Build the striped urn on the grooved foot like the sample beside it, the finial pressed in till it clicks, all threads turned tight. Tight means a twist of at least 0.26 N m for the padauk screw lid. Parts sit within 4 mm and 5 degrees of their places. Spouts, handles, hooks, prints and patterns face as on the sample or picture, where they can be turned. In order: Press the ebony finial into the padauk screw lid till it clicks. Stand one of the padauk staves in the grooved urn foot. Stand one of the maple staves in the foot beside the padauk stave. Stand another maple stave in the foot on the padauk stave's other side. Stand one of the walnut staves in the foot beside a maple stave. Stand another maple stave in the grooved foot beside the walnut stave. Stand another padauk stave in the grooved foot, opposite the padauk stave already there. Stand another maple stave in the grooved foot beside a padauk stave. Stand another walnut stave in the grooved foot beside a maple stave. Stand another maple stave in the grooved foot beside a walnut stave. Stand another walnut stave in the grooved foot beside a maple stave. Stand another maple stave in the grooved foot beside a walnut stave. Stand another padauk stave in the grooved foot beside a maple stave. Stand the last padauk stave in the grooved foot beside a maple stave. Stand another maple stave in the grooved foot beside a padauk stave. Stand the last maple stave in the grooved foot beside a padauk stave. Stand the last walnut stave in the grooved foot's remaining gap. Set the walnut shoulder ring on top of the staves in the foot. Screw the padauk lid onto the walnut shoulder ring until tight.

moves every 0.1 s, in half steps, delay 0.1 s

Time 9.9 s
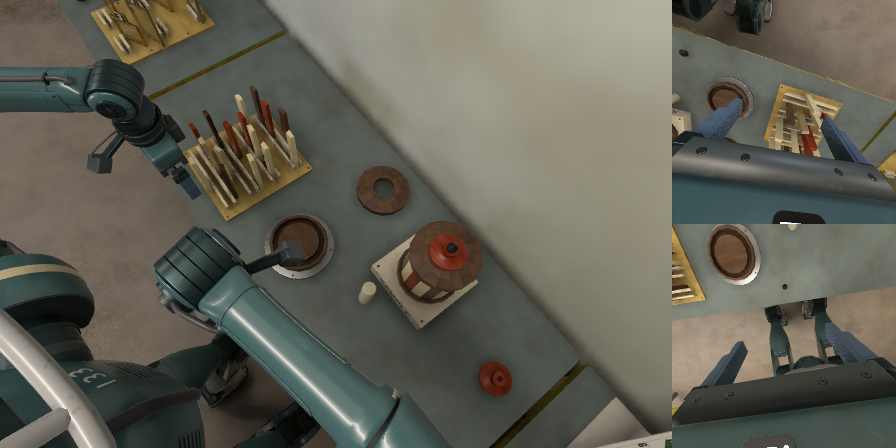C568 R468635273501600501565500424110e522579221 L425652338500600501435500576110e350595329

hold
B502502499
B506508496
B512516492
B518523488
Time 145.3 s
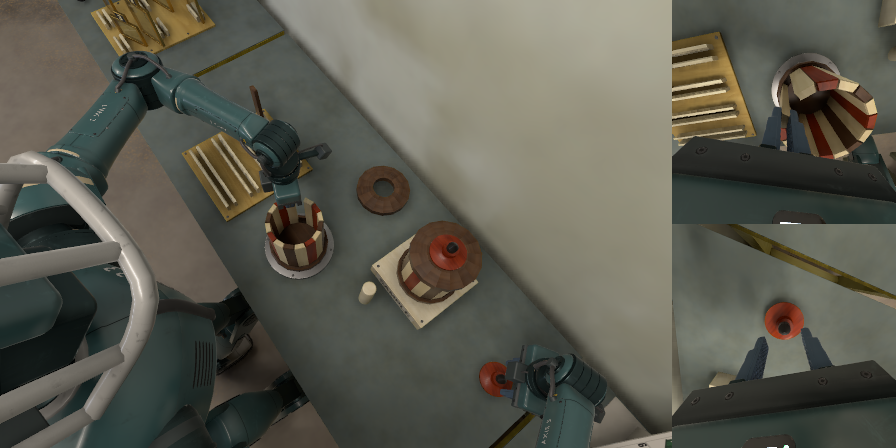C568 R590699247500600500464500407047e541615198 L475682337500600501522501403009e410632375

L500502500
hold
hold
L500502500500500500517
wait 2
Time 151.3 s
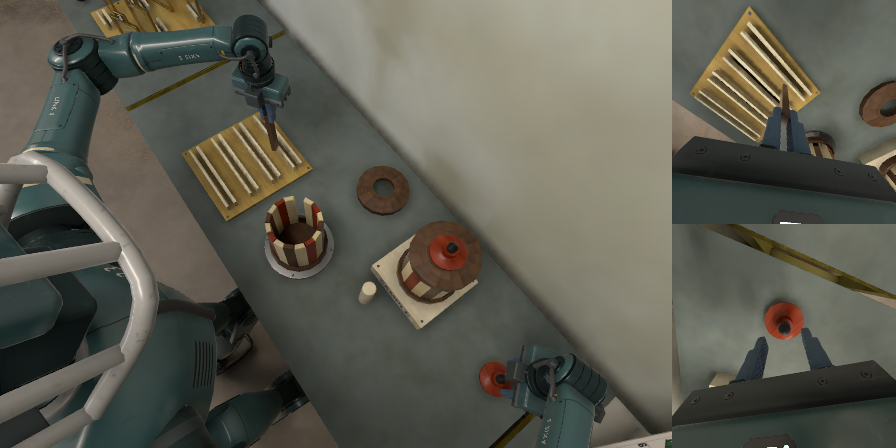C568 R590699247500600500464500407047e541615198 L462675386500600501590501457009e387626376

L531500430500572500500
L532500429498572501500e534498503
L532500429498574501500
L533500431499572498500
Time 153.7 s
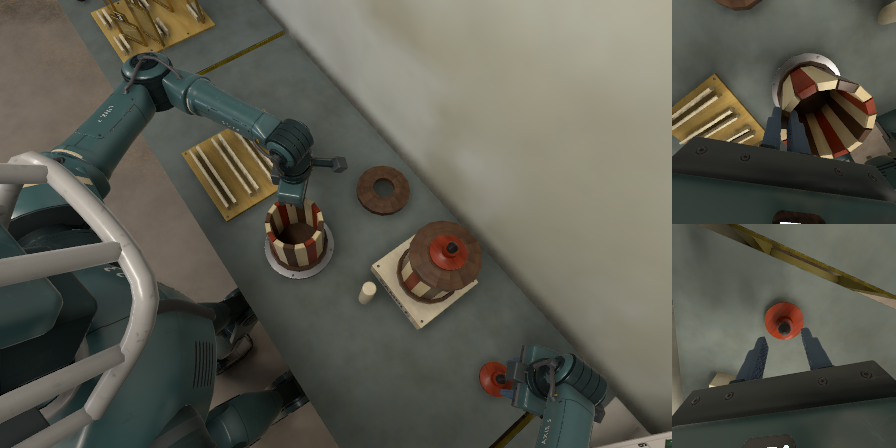C568 R590699247500600500464500407047e541615198 L481682338500600501484501401009e415632374

hold
L500500500
hold
L500500500500500500517
hold
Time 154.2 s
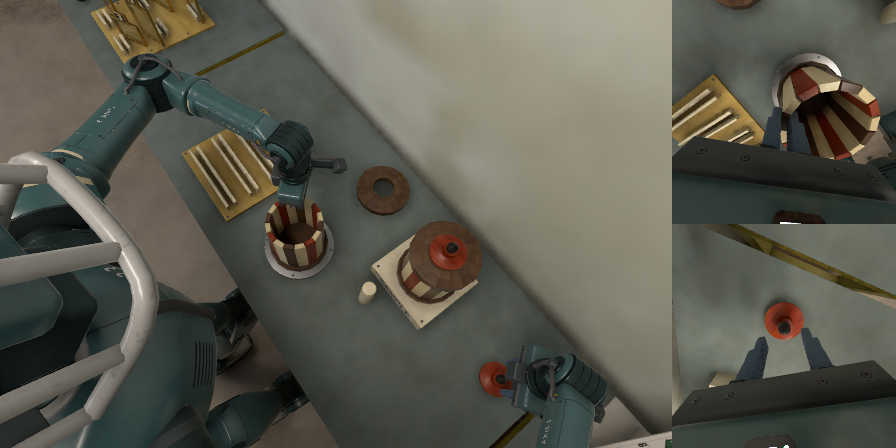C568 R590699247500600500464500407047e541615198 L481683338500600501484501401010e414633374

hold
hold
L500498500
L500484500
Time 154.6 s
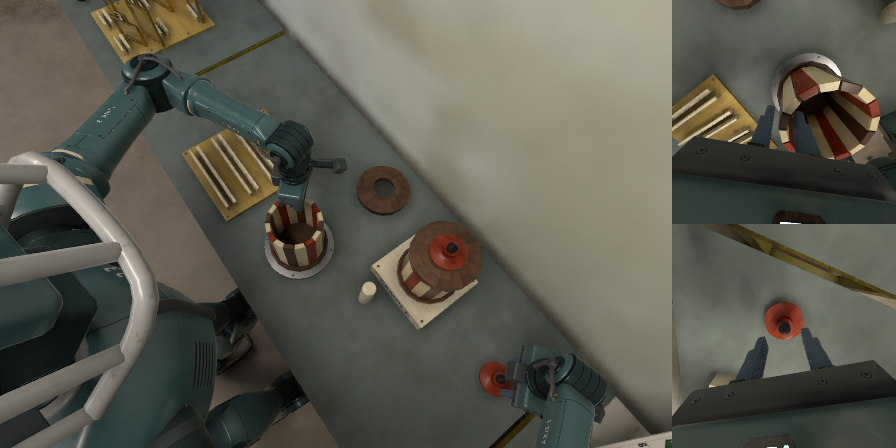C568 R590699247500600500464500407047e541615198 L481683338500600501483501401026e414633374

L504466500500500500535
L522448501500506500500
L540440501500514500500
L558446507501524502500
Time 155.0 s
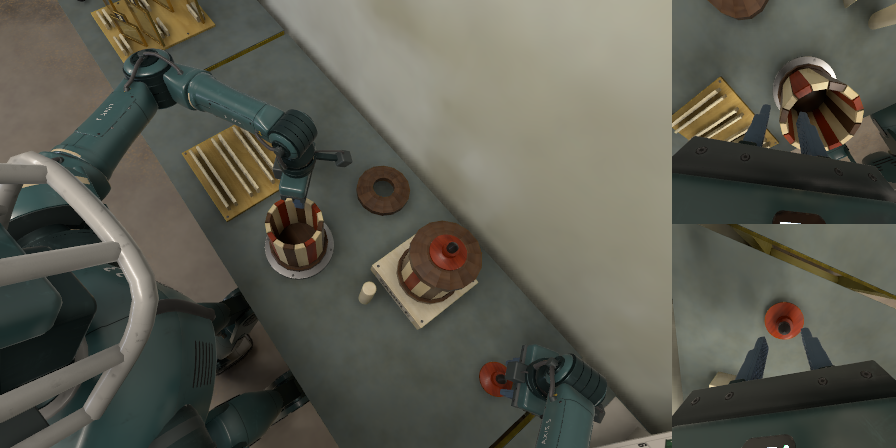C568 R590699247500600500464500407047e541615198 L484674338500600501480501402043e417630374

L568464513500530500500
L567498518500532500500
L558530526500534500500
L551548530499534498500
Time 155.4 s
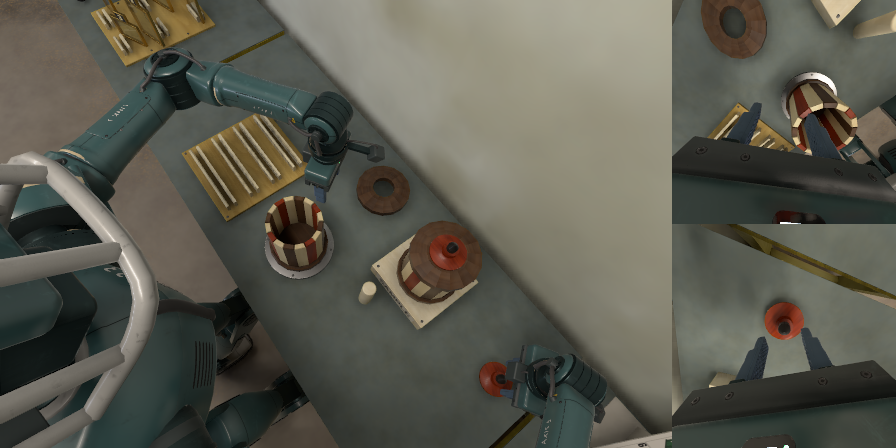C568 R590699247500600500464500407047e541615198 L498670341499600501459501409061e428626370

L549556531501536497500
L549558531501536497500
L549558531501534497500
L547560532502534499500
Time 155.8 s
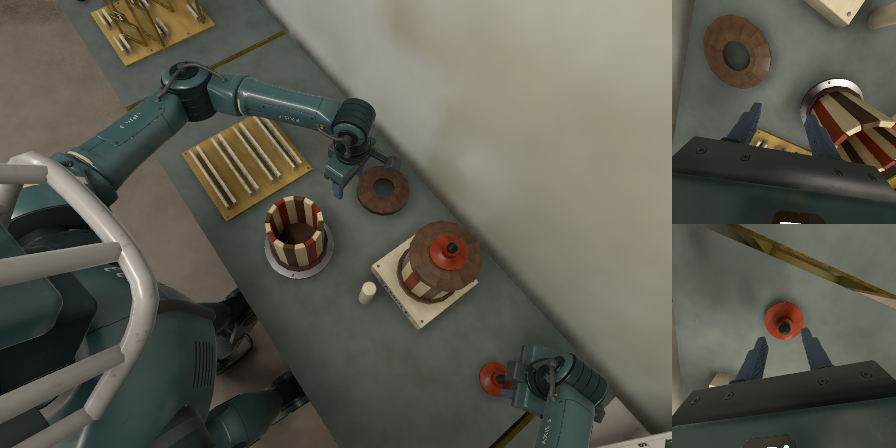C568 R590699247500600500464500407047e541615198 L509682348500600501436501423061e434630367

L546558531500534500500
L546560531499534498500
L544564527501532497500
L534564522502524499500
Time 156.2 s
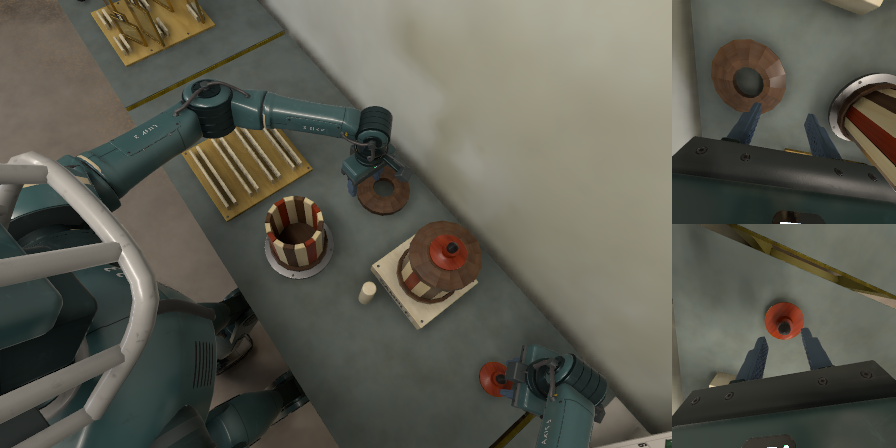C568 R590699247500600500464500407047e541615198 L519695355500600500419500442061e442634361

L520562514502514499500
L509554507501508497500
L504540502
L500522500500500500500
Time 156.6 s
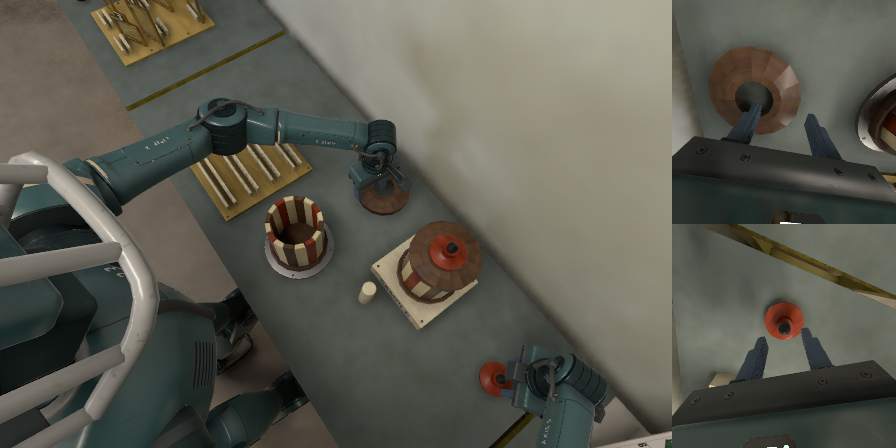C568 R590699247500600500464500407047e541615198 L522707357501600501413501451061e448639355

L500506500
hold
hold
L497508499
L496520498
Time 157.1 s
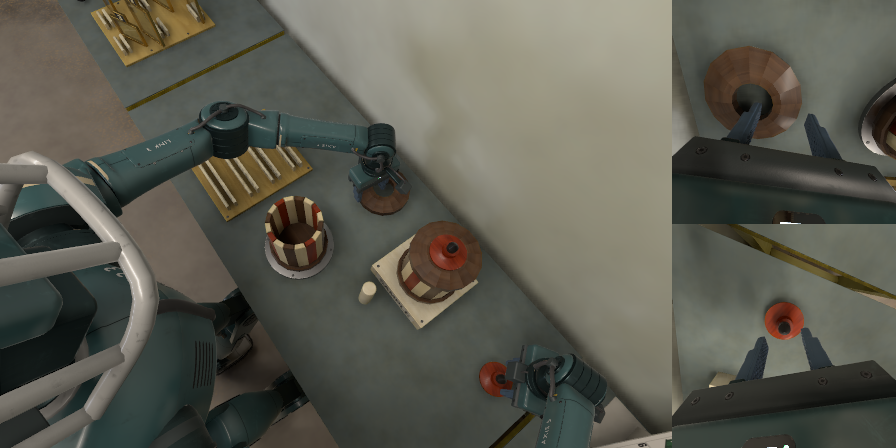C568 R590699247500600500464500407047e541615198 L523709357500600501413501451061e448640354

L497528499
L500530500
L500528500
L499524498500500500460
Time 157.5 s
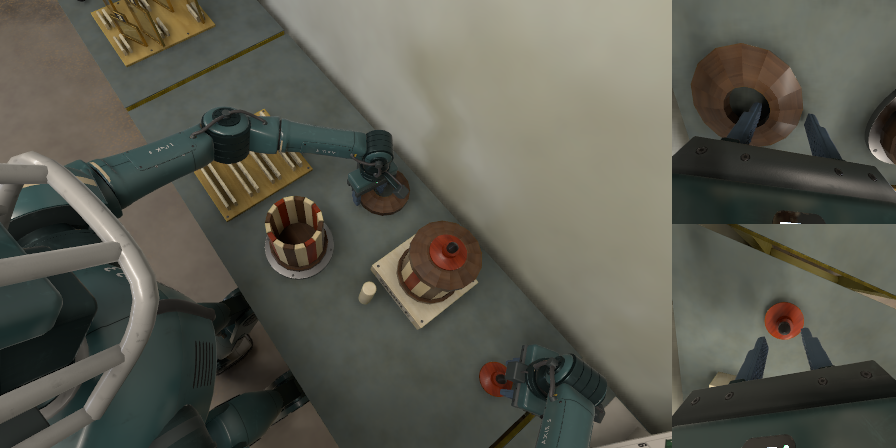C568 R590699247500600500464500407047e541615198 L522715357500600501413501451061e448642353

L500514500501500502460
L500506500500500500460
L500500500500500500460
L500500500500500500490
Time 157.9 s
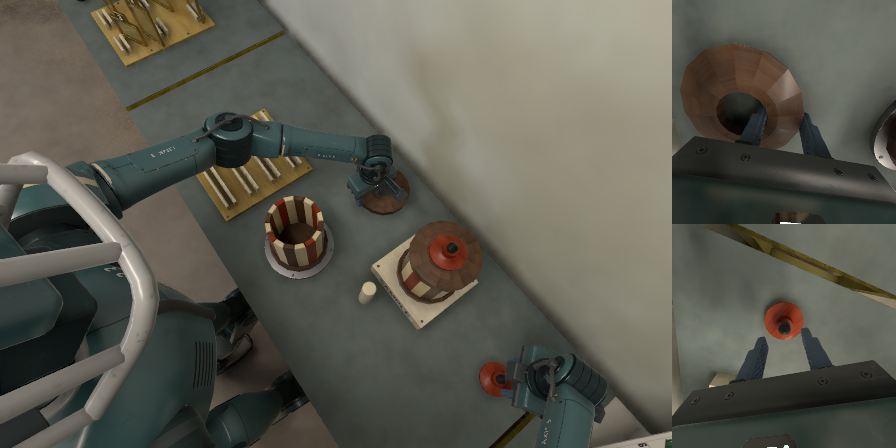C568 R590699247500600500464500407047e541615198 L522718357500600501413500451043e449644351

L502500499500500500490
L500500500502500499490
hold
L501500502
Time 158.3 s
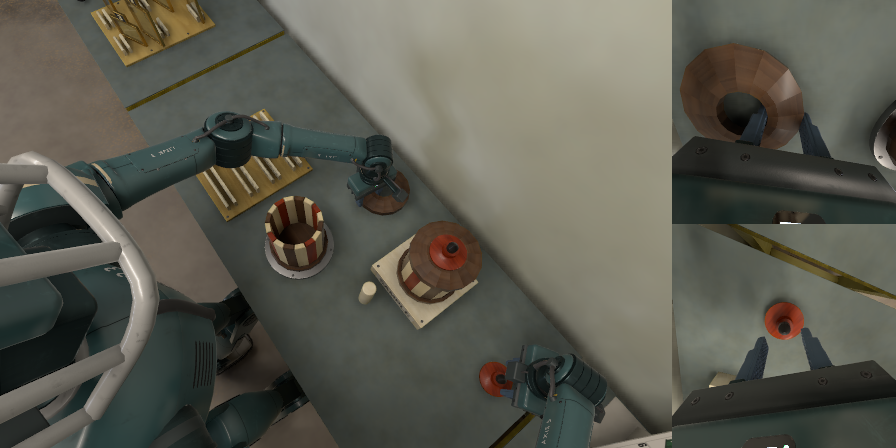C568 R590699247500600500464500407047e541615198 L522718356500600501413500451043e449644351

L501500502500500500500
hold
hold
L500482500
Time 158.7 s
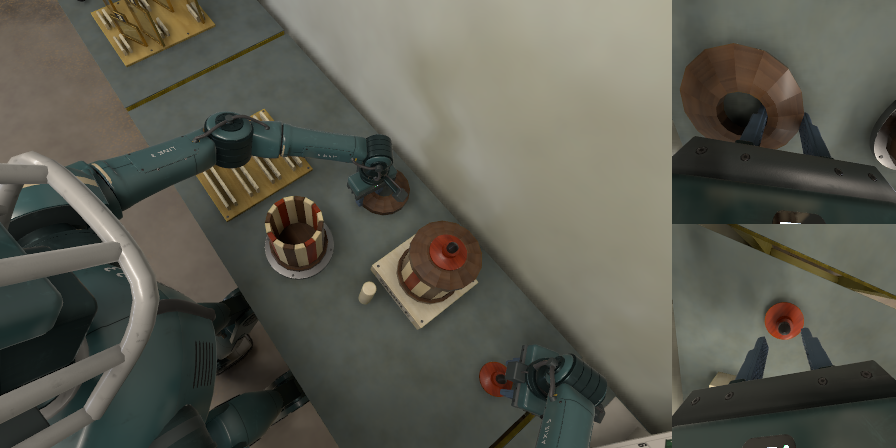C568 R590699247500600500464500407047e541615198 L522718357500600501413500451043e449644351

L499462498
L488442496
L474430488
L459420482500498500500
